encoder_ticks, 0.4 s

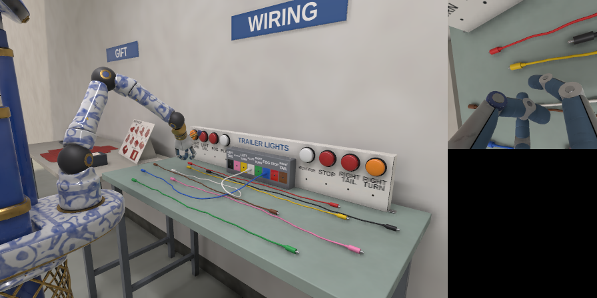R joints -30 29 -53 114 79 48 71, 591 -19 88, 53 29 -80, -62 -51 -60, 24, tips 0 26 111, 15 9 146, -15 9 147. Torso joints 501. Base. Camera -343 -999 426, 76 61 -22, 62 -78 -1
1710,2382,1444,3341,2947,2595,2855,24,0,26,111,15,9,146,-15,9,147,501,0,0,2048

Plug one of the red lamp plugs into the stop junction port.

1641,2407,1357,3339,3036,2644,2919,25,0,25,111,15,9,146,-15,9,147,500,0,0,2048
